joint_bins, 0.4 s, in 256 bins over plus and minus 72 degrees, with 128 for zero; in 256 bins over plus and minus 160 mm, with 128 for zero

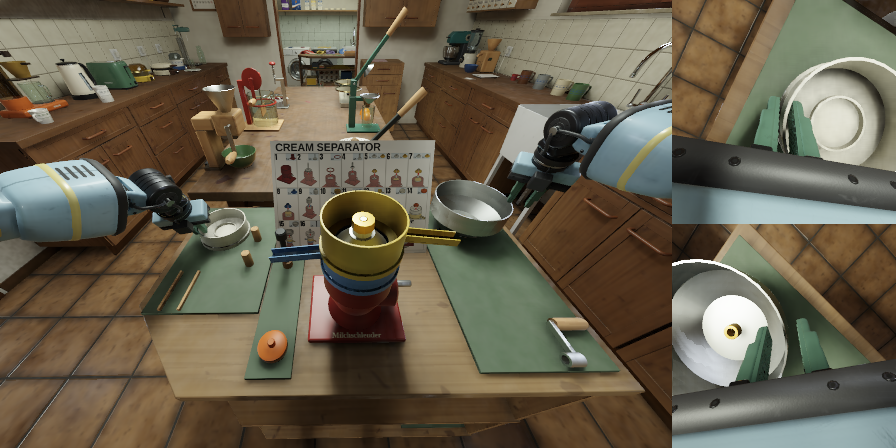R joints 129 43 -104 52 -91 78 43, 682 -480 946, 21 -15 -96, -56 -83 1, 28. L joints 130 44 -124 74 -95 50 52, 682 394 842, 41 11 -91, 27 -96 0, 12. Torso joints 379. Base. Head 0 42. Camera 208 0 1288, 74 0 -67, 0 -100 0

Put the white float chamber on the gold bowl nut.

128 128 128 128 128 128 128 66 129 128 128 128 128 129 128 0 128 128 128 128 128 128
